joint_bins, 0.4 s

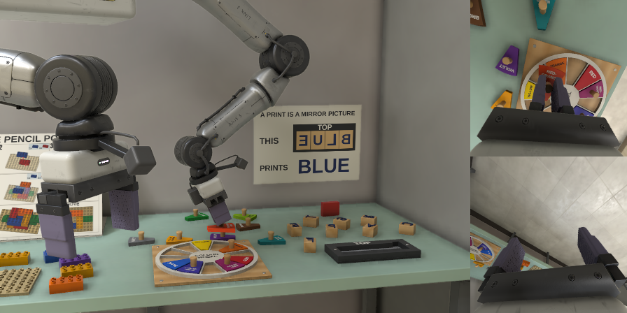R joints 50 21 -72 74 -125 78 22, 550 -104 233, 2 6 -100, 45 -89 -5, 94. L joints 24 52 -110 109 6 -76 -8, 129 329 89, 11 36 -92, 96 -29 0, 14. Torso joints 602. Base. Camera 1134 -282 413, -83 54 -15, 54 84 -1

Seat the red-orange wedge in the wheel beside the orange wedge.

128 128 128 129 128 128 128 255 143 119 137 102 152 144 110 1 128 128 128 128
